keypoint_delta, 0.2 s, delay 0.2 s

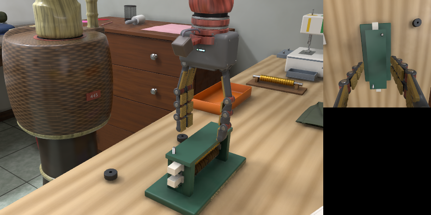R 82 260 548, 0 100 1, -81 -1 59, 68. Camera 383, 0 38 93, 100 -1 0

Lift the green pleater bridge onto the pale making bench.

R501516500
